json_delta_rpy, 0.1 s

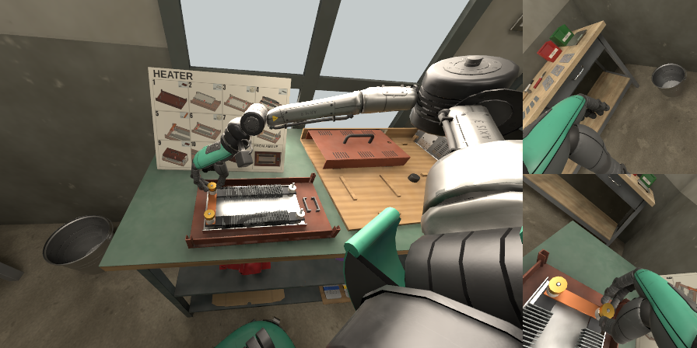R 474 -162 64, -1 0 -100, 54 84 0, 17, tips 13 29 124, 24 60 124, 5 63 124, -10 43 56, -22 42 51. L 377 423 166, -1 0 -100, -85 -52 1, 96, tips 15 12 123, 21 -106 124, 4 -106 125, -13 -107 122, -28 -104 102. Base. Head -35 37. Camera 140 -51 448, 55 -46 -70, -57 -82 9

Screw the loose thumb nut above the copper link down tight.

{"right": {"grip": 0.19, "index": {"index_x": 0.1, "index_y": 1.2, "index_z": 0.1}, "middle": {"middle_x": 0.0, "middle_y": 1.0, "middle_z": -0.1}}}
